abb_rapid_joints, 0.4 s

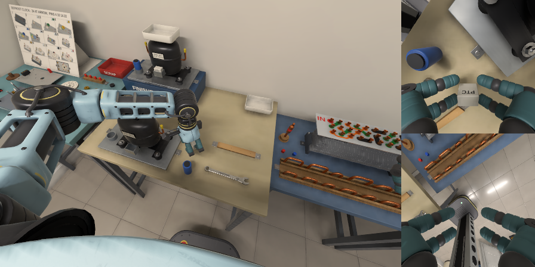R joints 127 102 -107 131 -83 109 -21, 313 -387 1046, 0 1 -100, -62 -79 0, 37, tips 18 -27 111, 19 26 111, -19 27 111, -19 -27 111. L joints 78 40 -96 104 -103 78 104, 446 133 851, 1 0 -100, 78 63 1, 24, tips 19 20 109, 19 -20 109, -19 -22 110, -19 23 111. Torso joints 701. Base. Camera 125 15 1392, 58 13 -80, 22 -97 0
T_ROB_R: MoveAbsJ [126.5,102.0,-106.7,130.6,-82.6,109.0,-20.9], vmax, fine, tool0;
T_ROB_R: g_MoveTo 36.9;
T_ROB_R: Set_thumb [18.5,-26.7,111.5];
T_ROB_R: Set_index [18.6,26.4,110.7];
T_ROB_R: Set_middle [-18.6,26.7,111.2];
T_ROB_R: Set_ring [-18.6,-26.5,111.2];
T_ROB_L: MoveAbsJ [77.5,40.3,-95.8,103.5,-103.2,78.4,104.0], vmax, fine, tool0;
T_ROB_L: g_MoveTo 23.6;
T_ROB_L: Set_thumb [18.6,19.9,108.9];
T_ROB_L: Set_index [18.6,-20.0,108.9];
T_ROB_L: Set_middle [-18.6,-22.4,110.4];
T_ROB_L: Set_ring [-18.6,22.7,110.6];
Set_torso [700.7];
Set_base [0.0,0.0,0.0];

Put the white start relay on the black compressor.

T_ROB_R: MoveAbsJ [126.5,102.0,-106.7,130.6,-82.7,108.9,-20.9], vmax, fine, tool0;
T_ROB_R: g_MoveTo 37.0;
T_ROB_R: Set_thumb [18.5,-26.8,111.5];
T_ROB_R: Set_index [18.6,27.1,110.8];
T_ROB_R: Set_middle [-18.6,26.5,111.2];
T_ROB_R: Set_ring [-18.6,-26.8,111.3];
T_ROB_L: MoveAbsJ [80.2,62.5,-97.4,130.1,-104.2,80.5,114.0], vmax, fine, tool0;
T_ROB_L: g_MoveTo 23.8;
T_ROB_L: Set_thumb [18.6,20.0,109.0];
T_ROB_L: Set_index [18.6,-19.6,109.5];
T_ROB_L: Set_middle [-18.6,-12.9,105.4];
T_ROB_L: Set_ring [-18.6,13.2,105.6];
Set_base [0.0,-0.1,0.0];
